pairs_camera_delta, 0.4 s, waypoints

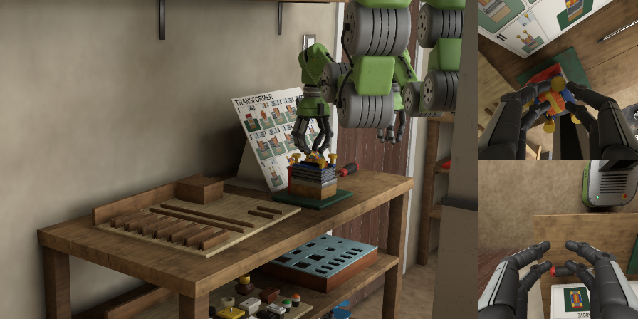R 480 -67 2136, -2 97 22, -59 17 -79, 22, tips 18 -19 147, 18 19 147, -18 19 147, -18 -19 146. L 208 -33 1937, -2 98 22, 91 -7 40, 23, tips 19 20 147, 18 -19 147, -18 -19 147, -18 19 147. Base. Camera 536, 2 -97 -22

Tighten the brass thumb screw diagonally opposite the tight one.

R: position x=+0 y=+0 z=+0 grip=+1 thumb thumb_x=+0 thumb_y=-1 thumb_z=+0 index index_x=+0 index_y=+0 index_z=+0 middle middle_x=+0 middle_y=+0 middle_z=+0 ring ring_x=+0 ring_y=+0 ring_z=+1 | L: position x=+0 y=+0 z=+0 rotation rx=+0.0 ry=+0.1 rz=+0.0 grip=-23 thumb thumb_x=+0 thumb_y=-7 thumb_z=-1 index index_x=+0 index_y=+10 index_z=-2 middle middle_x=+0 middle_y=+9 middle_z=-2 ring ring_x=+0 ring_y=-8 ring_z=-2 | base forward=+0 left=+0 turn_left=+0.0
